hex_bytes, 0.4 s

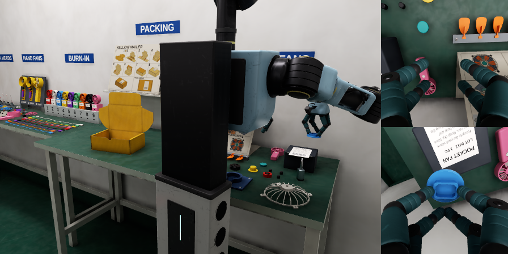R 547 302 1153, 8 99 6, -61 0 79, 31, tips 19 -22 131, 19 25 131, -19 6 130, -19 -6 130. L 310 306 1219, -1 100 -1, -83 -1 56, 44, tips 19 30 131, 19 -30 132, -19 -30 131, -19 29 131. Base. Camera 455, 0 24 97, 100 0 0

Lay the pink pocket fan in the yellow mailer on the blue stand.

B0B59276F7E58A1682DBA8008008008008008008008008008008008005AC5A69DB80D7EF7909A6800800800800800800800800800800800800800800800
